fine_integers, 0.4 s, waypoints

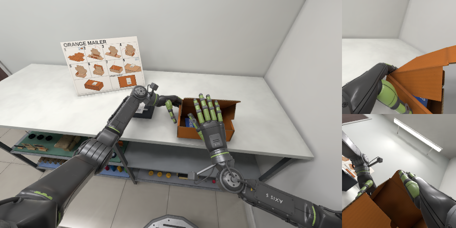R 468 -63 933, 91 19 -37, 31 27 91, 30, tips 55 104 75, 27 142 98, 4 155 100, -18 148 94, -40 123 85. L 572 12 858, -40 -70 -59, -87 50 0, 96, tips 15 13 122, 21 -110 123, 3 -108 125, -13 -108 121, -28 -105 101. Base. Head 7 46. Camera 100 9 1337, 69 8 -72, 12 -99 0
46818,-6323,93277,11506,17518,10062,2968,5541,10382,7468,2668,14210,9797,427,15490,9975,-1784,14798,9398,-3989,12291,8521,57192,1209,85822,11334,-19621,5750,9600,1538,1350,12246,2080,-10951,12270,339,-10755,12516,-1252,-10825,12087,-2804,-10543,10150,0,0,0,1199,7988

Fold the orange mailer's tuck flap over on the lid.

48942,-6321,94555,12207,18394,9552,2534,5549,10350,7473,2586,14214,9794,431,14705,10915,-1680,13674,10632,-3984,12243,8484,57074,1144,85740,11259,-19652,5722,9149,1542,1362,12318,2170,-9992,12573,344,-10773,12513,-1246,-10805,12073,-2794,-10581,10174,6,0,3,1203,7987
